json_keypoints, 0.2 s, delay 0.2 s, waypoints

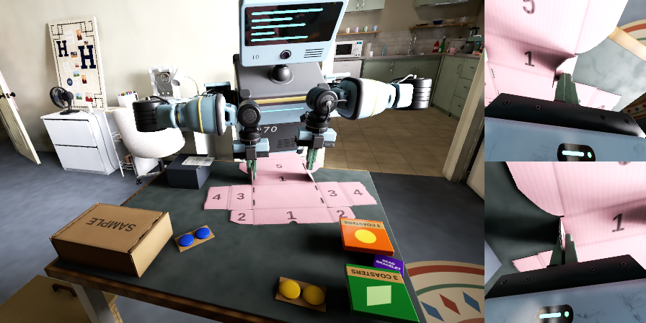R 417 -159 31, 1 0 -100, 13 99 0, 2. L 441 26 59, -1 -10 -100, 14 99 -10, 0. Base. Camera 1116 -242 419, -90 7 -43, 10 99 -6
{"right": {"points": [416.1, -159.6, 151.3, 415.9, -170.4, 31.3, 418.9, -148.2, 31.4]}, "left": {"points": [442.4, 37.7, 178.8, 442.7, 36.0, 58.3, 439.9, 16.3, 60.3]}, "base": [0.0, 0.0, 0.000]}

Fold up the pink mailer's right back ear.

{"right": {"points": [416.0, -159.7, 153.3, 413.7, -185.6, 33.2, 421.1, -133.0, 33.5]}, "left": {"points": [439.2, 24.6, 153.9, 438.7, 16.3, 33.8, 435.9, -3.3, 36.8]}, "base": [-0.6, -0.1, 0.000]}
